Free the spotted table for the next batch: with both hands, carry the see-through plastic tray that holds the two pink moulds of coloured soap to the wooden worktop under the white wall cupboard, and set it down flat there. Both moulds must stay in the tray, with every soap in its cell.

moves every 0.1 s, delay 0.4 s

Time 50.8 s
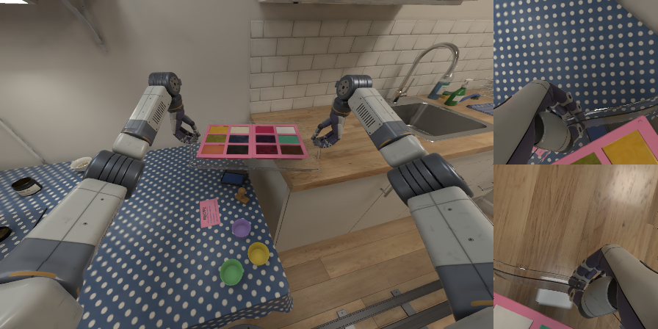C541 R567592397434573517574567499000t515545620i519560624m504558624r487558622l471565609e588563308 L446592402567573511574433497000t516456621i523441625m505443624r487442622l473435610e420568317 E503541

Rt504525487i504477490m500490495l502496499 B518426518
B517426517
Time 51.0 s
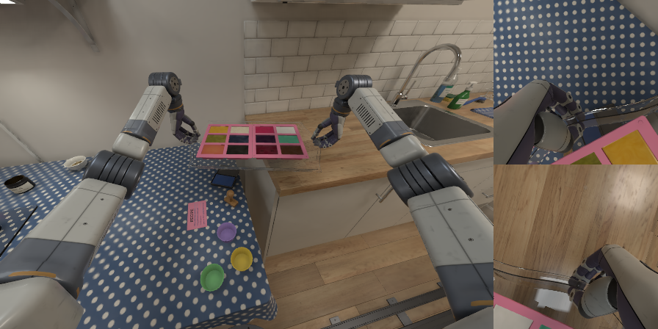C541 R567592397434573517574567499000t515545620i519560624m504558624r487558622l471565609e588563308 L446592402567574511574433497000t516456621i523441625m505443624r487443622l473435610e420568317 E503541

B517427517
B516428517
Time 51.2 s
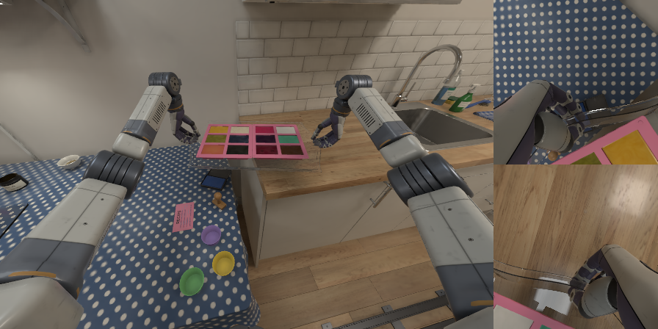C541 R567592397434573517574567499000t514544621i516559624m504558624r487558622l471565609e588563308 L446592402567574511574433497000t516456621i523441625m505443624r487443622l473435610e420568317 E503541

B514429517
Rl501497500 B512430517
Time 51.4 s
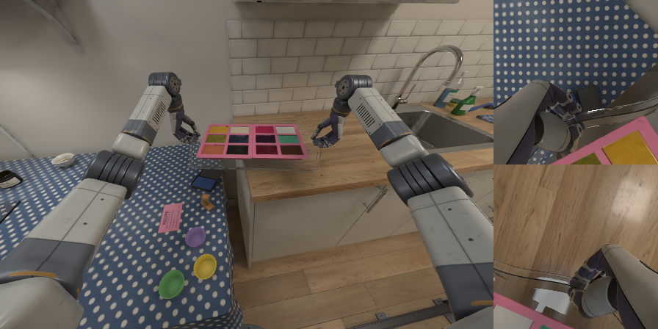C541 R567592397434573517574567499000t514544621i516559624m504557624r487558622l471565609e588563308 L446592402567574511574433497000t516456621i523442625m505443624r487442622l473435610e420568317 E503541

B511432516
B511434516
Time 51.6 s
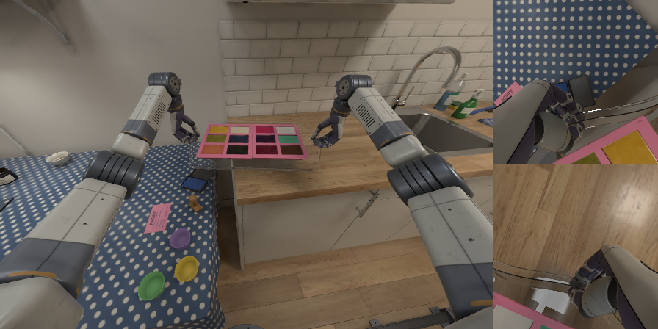C541 R567591397434573517574567499000t514544621i516559624m503557623r487557622l471565609e588563308 L446592402567574511574433497000t516456621i523442625m505443624r487443622l473435610e420568317 E503541

Rl501495499 B510436515
B508439514
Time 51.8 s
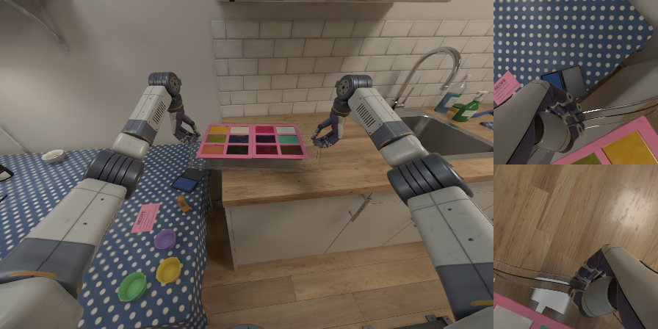C541 R567592397434573517574567499000t514544621i516559624m503557623r487557622l471565609e588563308 L446592402567574511574433497000t516456621i523442625m505443624r487443622l473435610e420568317 E503541

R499496497499501499500 Lt506471484r501507497l500505499 B507442514
R499495496 L499495496 B506444513
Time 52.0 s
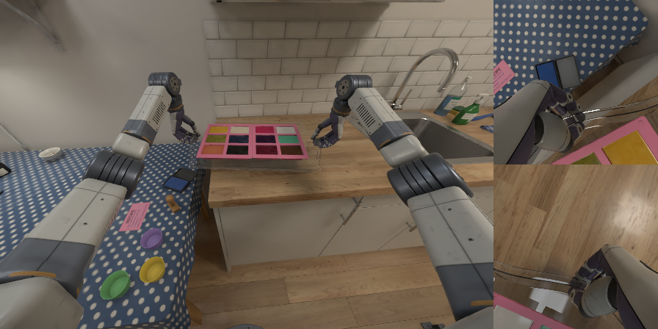C541 R567591397434573517574567499000t514544621i516559624m503557623r487558622l471565609e588563309 L446592402567574511574433497000t516456621i523442625m505443624r487442622l473435610e420568318 E503541

B505448512
B504451512
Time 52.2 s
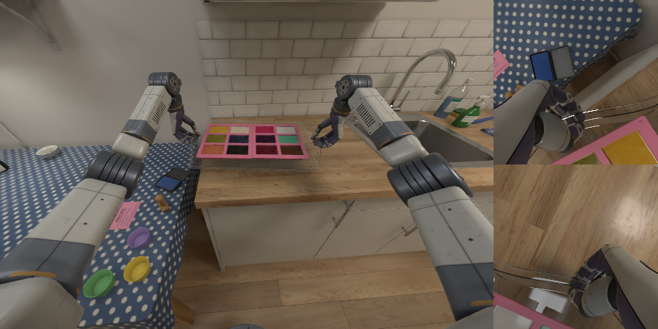C541 R567592397434573517574567499000t514544621i516559624m503557623r487557622l471565609e588563308 L446592402567574511574433497000t516456621i523442625m505443624r487443622l473435610e420568317 E503541

B504454511
Ri503476489 B504458510
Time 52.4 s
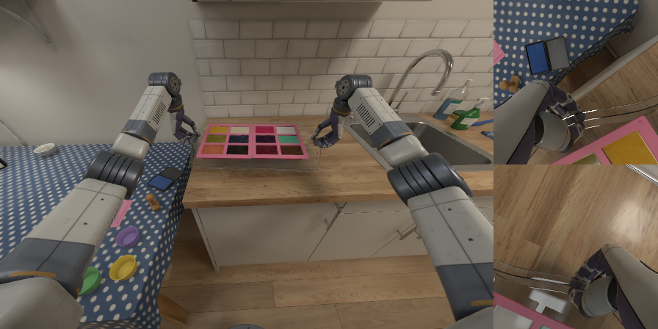C541 R567592397434573517574567498000t514544621i516559624m503557623r487557622l471565609e589563309 L446592402567574511574433497000t516456621i523442625m505443624r487443622l473435609e421568318 E503541

B502461509
Lt505470482i497523489r501505498l501505499 B501465508
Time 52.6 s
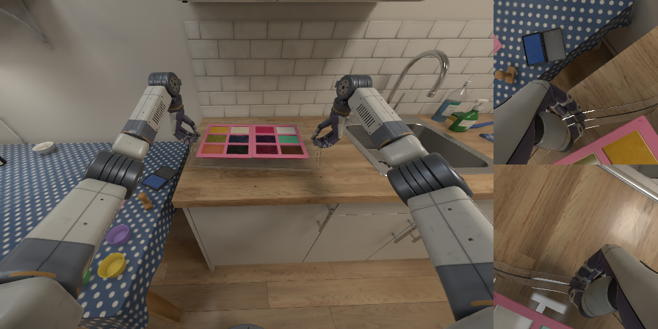C541 R567591397434573517574567498000t514544621i516559624m503557623r487557622l471565609e589563309 L446592402567574511574433497000t517456622i523442625m505443623r487443622l473435609e421568318 E503541

Rt502526487i499478490 B502469508
B502473507
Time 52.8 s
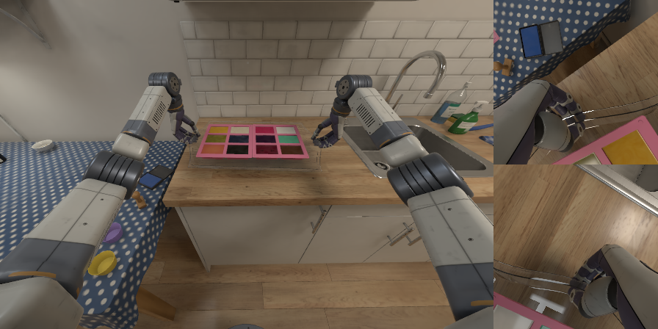C541 R567591397434573517574567498000t514544621i516559624m503557623r487557622l471565609e589563309 L446592402567574511574433497000t517456622i523442625m505443623r487443622l473435609e421568318 E503541

B501477505
Ri503476489 B500481504
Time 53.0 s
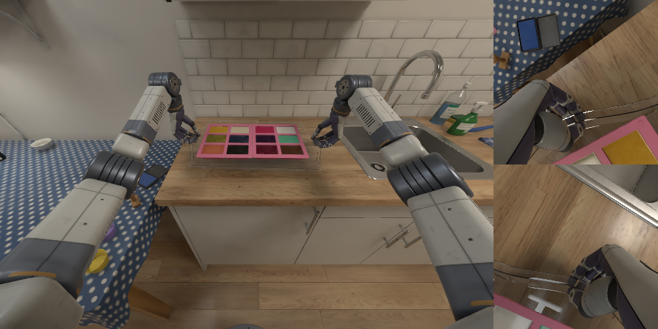C541 R567592397434573517574567498000t515544621i522559624m503557623r488557622l471565609e589562309 L446592402567574511574433497000t517456622i523442625m505443624r487443622l473435609e421568317 E503541

B500486504
B501490503
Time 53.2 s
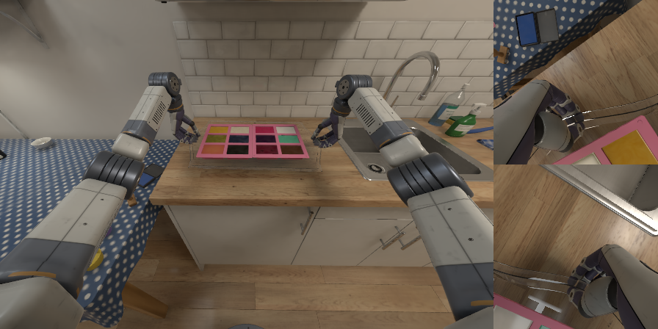C541 R567591397434573517574567498000t515544621i519559624m503557623r488557621l471565609e590563309 L446591402567574511574433497000t516456622i520442625m505443624r488443622l472435609e422568318 E503541

B501494501
hold
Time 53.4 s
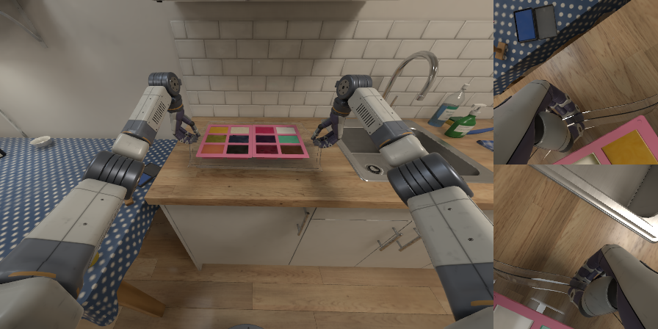C541 R567592397434573517574567498000t514544621i516559624m503557623r487557621l471564609e590562309 L446592402567574511574433497000t516456622i520442625m505443624r488443622l472436609e422568317 E503541

hold
hold
